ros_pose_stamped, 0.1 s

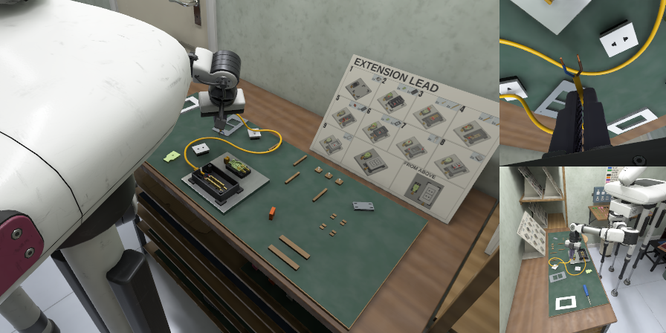R 697 10 117, 35 27 -90, -58 82 2, 4. Base. Camera -12 -348 636, 71 26 -65, 37 -93 2
pose: {position: {x: 0.6968, y: 0.0105, z: 0.1169}, orientation: {x: -0.294, y: 0.928, z: 0.076, w: 0.215}}
gripper: {position: 0.0041}
base: {forward: 0.0000, left: 0.0000, turn_left: 0.000}

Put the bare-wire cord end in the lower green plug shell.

pose: {position: {x: 0.6718, y: -0.0109, z: 0.1047}, orientation: {x: -0.421, y: 0.877, z: 0.106, w: 0.206}}
gripper: {position: 0.0000}
base: {forward: -0.0001, left: 0.0000, turn_left: 0.000}
